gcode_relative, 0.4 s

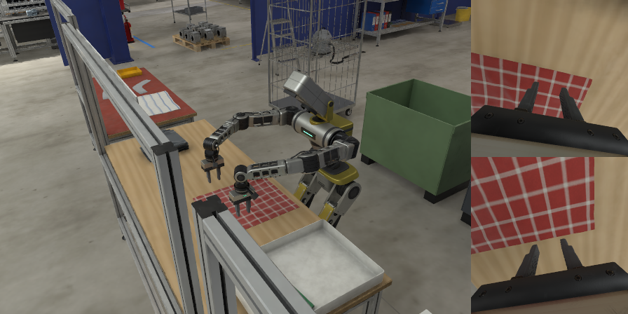R 586 -166 893, 0 0 -100, 100 -2 0, 43. L 592 153 894, 1 0 -100, 100 -2 1, 42. Base. Camera 1203 1333 1977, -39 -77 -51, -88 48 -6

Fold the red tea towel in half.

M100 (base) 75.9 0.0 0.0
